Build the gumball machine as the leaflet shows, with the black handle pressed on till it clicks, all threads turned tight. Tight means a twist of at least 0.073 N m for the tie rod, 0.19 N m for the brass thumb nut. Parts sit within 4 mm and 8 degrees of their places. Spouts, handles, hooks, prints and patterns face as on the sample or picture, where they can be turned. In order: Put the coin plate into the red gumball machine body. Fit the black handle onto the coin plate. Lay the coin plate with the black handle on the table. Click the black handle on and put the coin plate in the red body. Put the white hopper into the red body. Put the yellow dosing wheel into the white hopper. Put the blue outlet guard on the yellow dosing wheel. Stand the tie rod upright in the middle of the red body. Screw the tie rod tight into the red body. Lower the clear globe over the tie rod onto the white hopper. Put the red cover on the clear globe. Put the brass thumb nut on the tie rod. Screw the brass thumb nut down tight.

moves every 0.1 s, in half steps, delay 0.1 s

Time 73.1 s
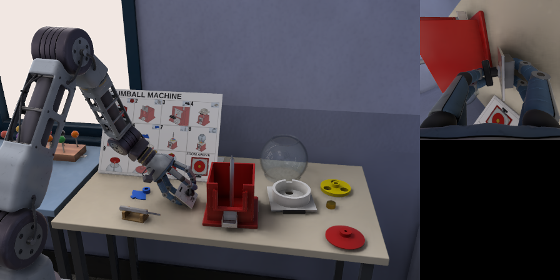C524 R481669533577562484441578521047t498482652i518545649m482548649r482486644e414552493

R500506500
R500508500
R500506500
R500506500
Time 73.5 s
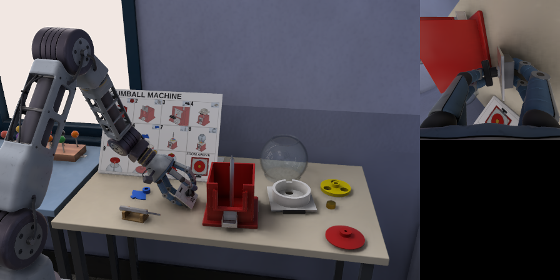C524 R481670533577562485441578521046t498482652i518544649m482547649r482486644e414552494

hold
hold
Rt501482500i500503500m500503500r500489500
Rt509489501i500506499m500506499r500488501
Rt514489501i500509497m500509497r500486501
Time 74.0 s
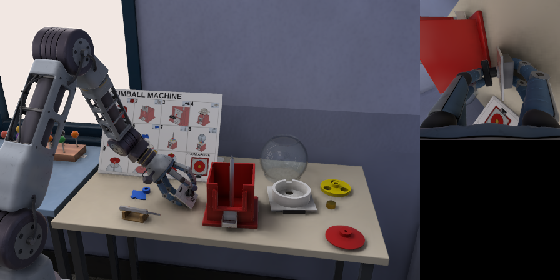C524 R481670533577562485441578521054t499474653i518544650m482547649r482480644e414553494

Rt513489499i500508496m500509496r500484501
Rt506489497i500508496m500508496r500485501
Rt501490497i500507497m500508497r500491500
Ri500506499m500507499r500497500
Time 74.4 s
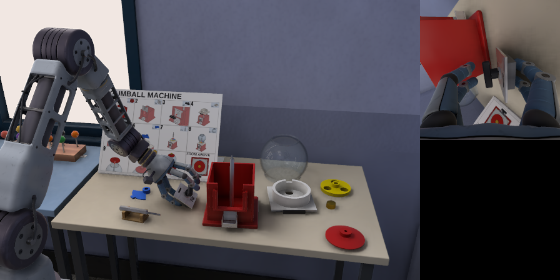C524 R481670533577562484441578521072t512460652i518548646m482551646r482463646e415553494

Ri500503502m500505502
Ri500495504m500498503r500501500
Ri500493504m500493504
R500504500499500498500
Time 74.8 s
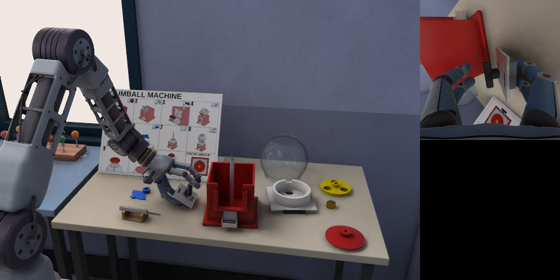C524 R481670534576563485441578521074t512457651i518547648m482550647r482462646e414552494

Ri500501499m500501500
Rm500505498
Ri500506498m500509496
R496500500i500506498m500509496
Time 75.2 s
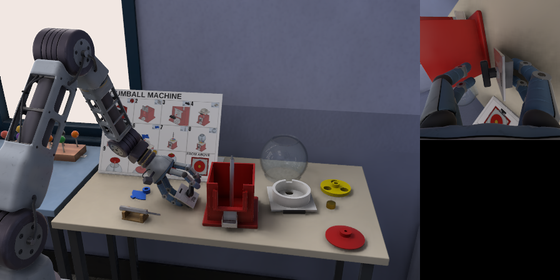C524 R481671533577562484441578521071t512457651i518545648m482547648r482462646e414553495

R490498502i500507499m500510497
R484500504i500507500m500509499
R481500505m500506501
R480502503i500503502m500499503
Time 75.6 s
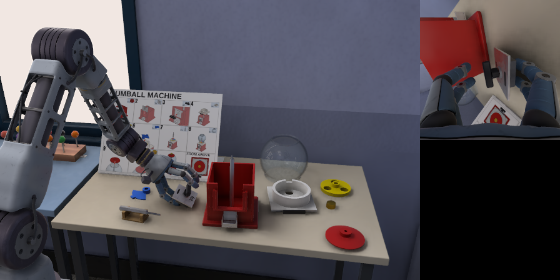C524 R479670534577562485441578521075t512457651i518548647m482553645r482462646e413553495

R480502503i500501502m500494504
R480504503
R480502503i500499499m500499500
R481502505i500501498m500501499
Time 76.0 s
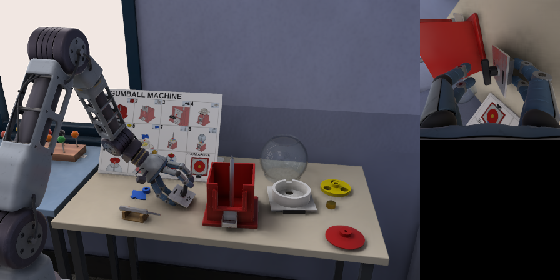C524 R475670535577562485441578521072t512457651i518545649m482548649r482462646e411552495

R482500504i500503497
R484500504i500503497
R488500502i500503498m500503499
R491500503i500502500m500502499
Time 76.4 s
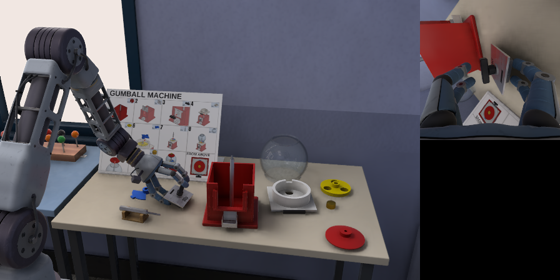C524 R471670535577562484441578521074t512457651i518547646m482549648r482462646e409552496

R493500503i500501502m500503499
R494500502i500496503m500503499
Ri500493504m500503500
Ri500493503
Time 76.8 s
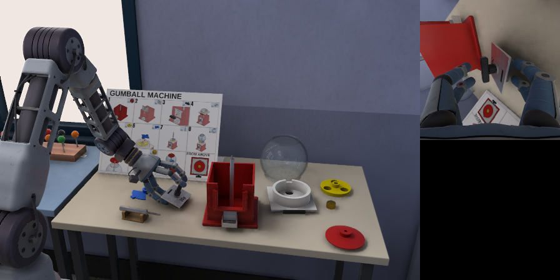C524 R470670536577562484441578521073t512457651i518546648m482550647r482462646e408552496

Ri500495502m500502501
Ri500499500m500502501
Ri500504498m500502502
R500502500i500508496
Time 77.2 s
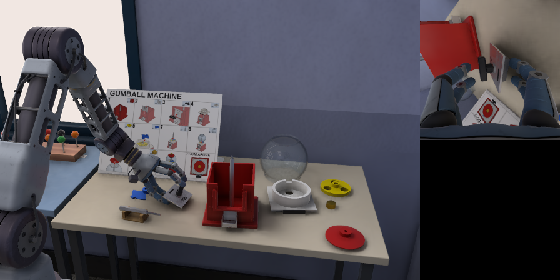C524 R470670536577562485441578521069t512457651i518542650m482550648r482462646e408552496

R488502502m500503500
R476502505i500507496m500504499
R474502505i500506497m500506497
R482502503i500505499m500507496
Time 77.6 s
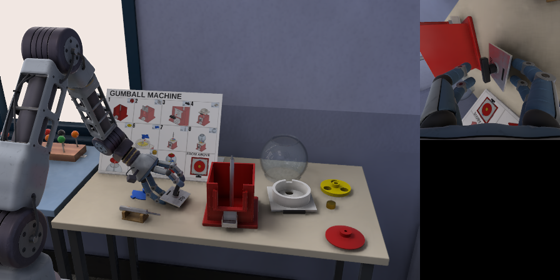C524 R467670536577562485441578521075t512457651i518548646m482549649r482462646e406552496

R490502502i500503502m500507496
Ri500495504m500507497
Ri500493504m500505500
Ri500492504m500501503
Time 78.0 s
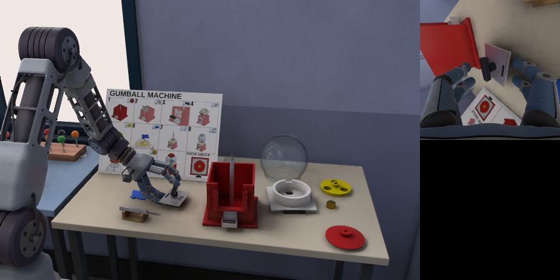C524 R465670537577562485441578521075t512457651i518548647m482552645r482462646e405552496

R500500500i500497501m500493504
R496494500i500502499m500493504
R490486502i500505498m500492504
R486468503m500500501
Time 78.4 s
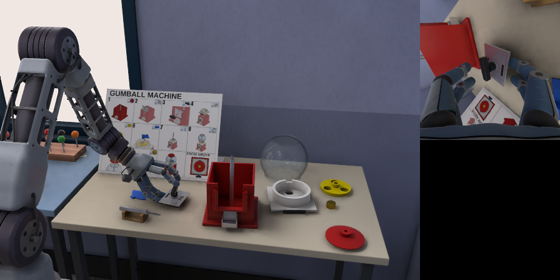C524 R464670537577562485441578521070t512457651i518543649m482547649r482462646e405551496

R487454505t502502499i500503499m500504498
R494446502503500509500t504503498i500502499r500500501
R504450500505502519500t505504497i500501499m500504497
R513464495507504531500t504503498i500501499m500503498
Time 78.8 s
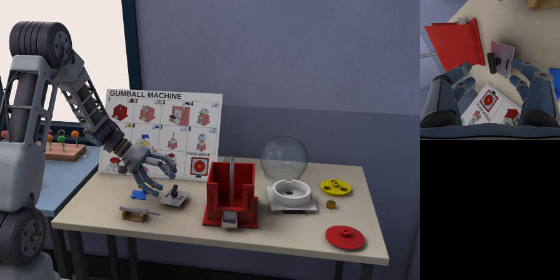C524 R462662537576564485440577521072t514459650i518547648m482548648r482462646e403547490

R518486496509504541500t503502498
R519494495510504543500
R518496496511504541500
R516496496510504539500
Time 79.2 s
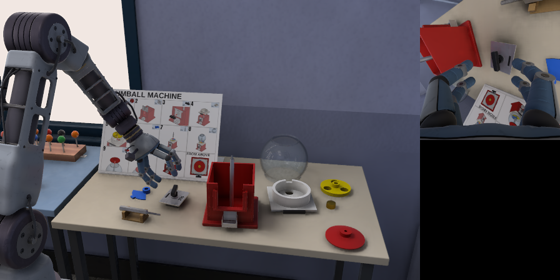C524 R465658536553584488421555528069t518462647i518547647m482551647r482462646e408541478

R516498496510504537500
R515500499510504537500
R514498497509504535500
R516498496509504535500
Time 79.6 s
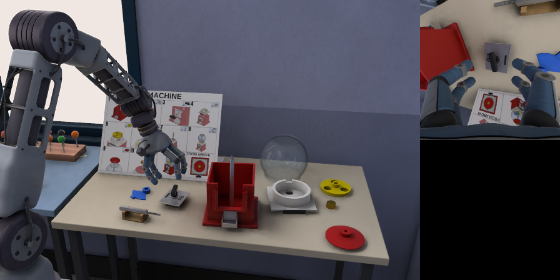C524 R467658536533594492412533533069t518462647i518548647m482551647r482462646e413540475

R515500494510504537500
R514506497509502535500
R512514498509502529500
R506522500504502518500
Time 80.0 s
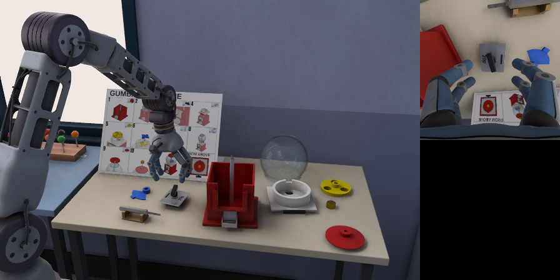C524 R469658535508600498407508536069t518462647i518548647m482551647r482462646e420542473

R504526499
R500520500501500502500
hold
hold
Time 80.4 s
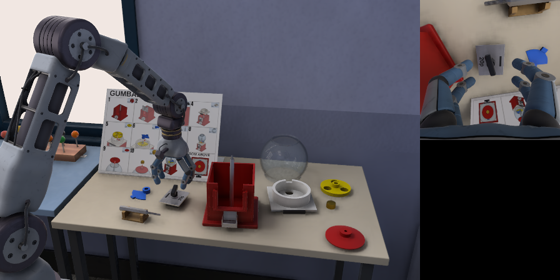C524 R470662535500600500407500537069t518462647i518548647m482551647r482462646e424544475

hold
Rt500499500i500501500m500501500r500499500
Rt500491502i500507501m500506501r500491502
Rt500481503i500516502m500514502r500478503
Rt500471501i500522500m500519500r500469501
Rt500474498i500519498m500517499r500473498
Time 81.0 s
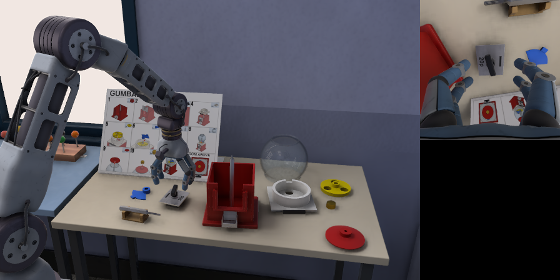C524 R470662535500600500407500537094t518449649i518559649m482561648r482448649e424544475

Rt500483497
Rt500492498m500504499
hold
Ri500501500
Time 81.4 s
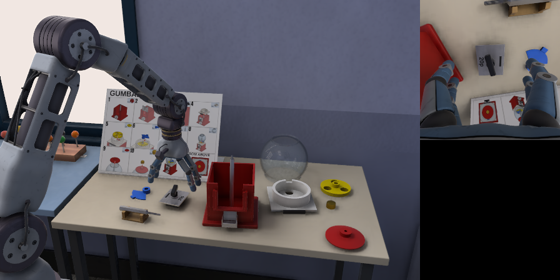C524 R470662535500600500407500537126t518427647i518573647m482574647r482427647e424544475

R500502500t500508500i500496500m500497500r500503500
R500504500t500506500i500494500m500495500r500504500
R498508501m500495500r500504500
R498510501t500502500i500495500m500495500r500504500
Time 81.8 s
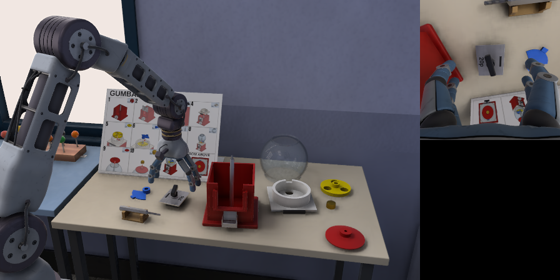C524 R470663535500600500407500537122t518432647i518570647m482571647r482429647e424544475

R501512502t500503500i500495500m500495500r500504500
R501514502i500495500m500496500r500504500
R501516502498500501500t500502500i500495500m500496500r500504500
R498516501t500502500i500495500m500496500r500503500
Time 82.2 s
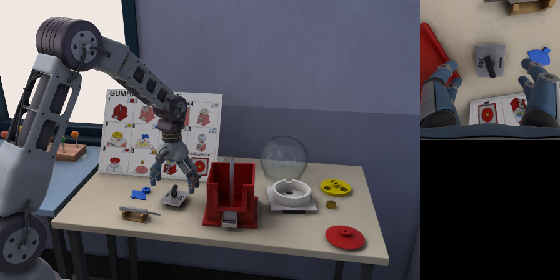C524 R470666536500600500407500537111t518435647i518563647m482564647r482435647e425545477

R499514503t500503500i500495500m500496500r500503500
R498512501t500503500i500495500m500496500r500503500
R500512500t500503500i500495500m500496500r500503500
R500510500t500503500i500495500m500496500r500503500
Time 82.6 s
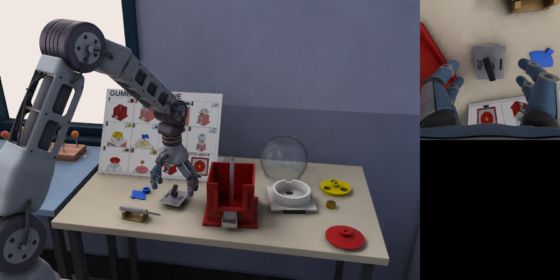C524 R470668536500600499407500537103t518438647i518557647m482560647r482439647e426546478

R500510500t500503500i500495500m500496500r500503500
R500508500t500504500i500495500m500496500r500503500
R500508500t500504500i500495500m500496500r500503500
R500506500t500504500i500495500m500496500r500503500
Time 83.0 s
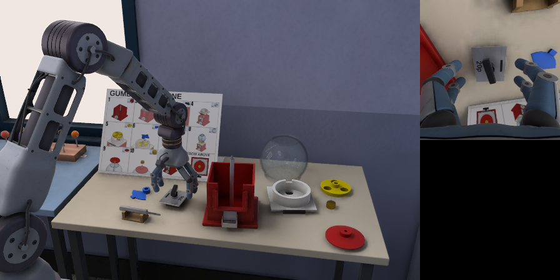C524 R470670536500600499407500537092t518443647i518551647m482555647r482442647e427547479

R500504500t500503500i500495500m500495500r500503500
Rt500503500i500495500m500495500r500504500
Rt500504500i500495500m500495500
Rt500504500i500495500m500495500r500504500
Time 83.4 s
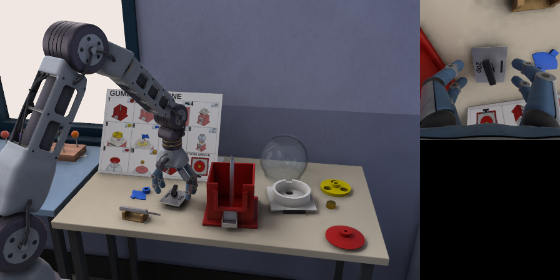C524 R470671536500600499407500537082t518447647i518545646m482549647r482446647e427547479

Rt500504500i500495500m500495500r500504500
Rt500504500i500495500m500495500r500504500
Rt500504500i500495500m500495500r500504500
Rt500504500i500495500m500495500r500504500
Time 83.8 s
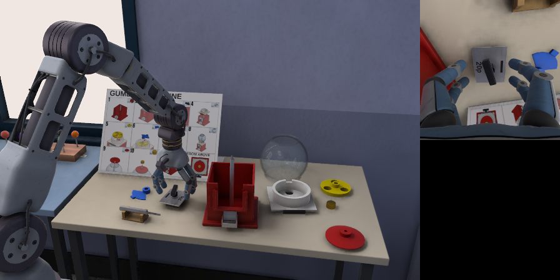C524 R470671536500600499407500537072t518452647i518540646m482544647r482450647e427547479

Rt500503500i500495500m500495500r500504500
Rt500503500i500495500m500495500r500504500
Rt500504500i500495500m500495500r500504500
Rt500504500i500495500m500495500r500504500
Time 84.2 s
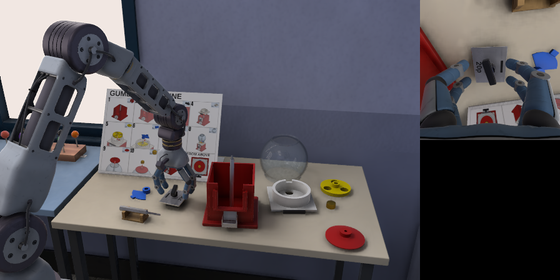C524 R470671536500600499407500537063t518455647i518535647m482539647r482454647e427547479

Rt500505500i500495500m500495500r500505500
Rt500505500i500495500m500495500r500505500
Rt500505500i500495500m500495500r500505500
Rt500505500i500495500m500495500r500505500
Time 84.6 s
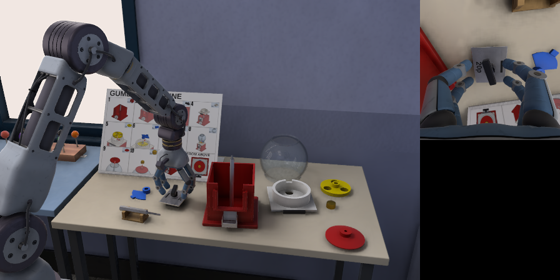C524 R470671536500600499407500537052t518461647i518529647m482533647r482459647e427547479

Rt500505500i500495500m500495500r500505500
Rt500506500i500495500m500495500r500505500
Rt500506500i500495500m500495500r500505500
Rt500506500i500495500m500495500r500505500
